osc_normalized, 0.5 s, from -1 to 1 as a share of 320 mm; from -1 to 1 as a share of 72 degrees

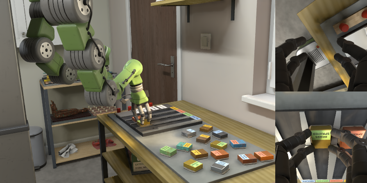R 457 128 55, 17 0 -99, -1 100 0, 34, tips 19 -25 146, 18 26 146, -18 22 145, -18 -22 145. L 363 403 113, 0 0 -100, 84 -54 0, 58, tips 18 38 147, 18 -37 147, -18 -37 147, -18 36 147. Base. Camera -93 -1053 498, 40 89 -23, 91 -42 -4

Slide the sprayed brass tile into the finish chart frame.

[0.013, 0.001, 0.003, 0.000, 0.000, 0.000, 0.37, 0.000, -0.062, 0.020, 0.000, 0.089, 0.029, 0.000, 0.072, 0.024, 0.000, -0.073, 0.025, 0.000, 0.000, 0.000, 0.000, 0.000, 0.000, 0.07, 0.000, 0.000, 0.000, 0.000, 0.000, 0.000, 0.000, 0.000, 0.000, 0.000, 0.000, 0.000, 0.000, 0.000, 0.000]
